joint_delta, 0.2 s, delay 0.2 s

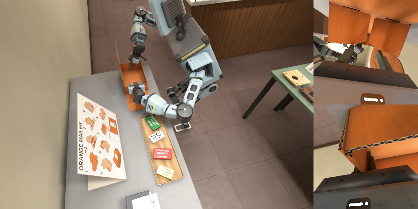R joints 146 29 -118 120 72 -67 94, 514 -111 30, 45 0 -89, -2 100 -1, 10. L joints 102 59 -74 104 143 -50 -72, 506 135 90, 0 -95 -33, 100 0 1, 67. Torso joints 323. Base. Camera 562 1037 1000, -15 -59 -80, -97 23 1

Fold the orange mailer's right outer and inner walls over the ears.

R481492484491484505502498 L505496500493500493506500 B500500500
